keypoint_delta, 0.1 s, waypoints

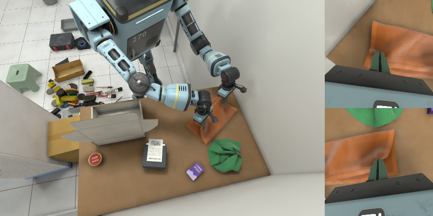R 268 838 302, 21 95 -23, -69 -2 -72, 3. L 427 842 457, 22 95 -21, -72 1 -70, 4. Base. Camera 901, 4 90 43, 100 -4 0

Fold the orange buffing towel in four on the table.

R478527513496500498503500504 L485522508495500497502500503 B500500500
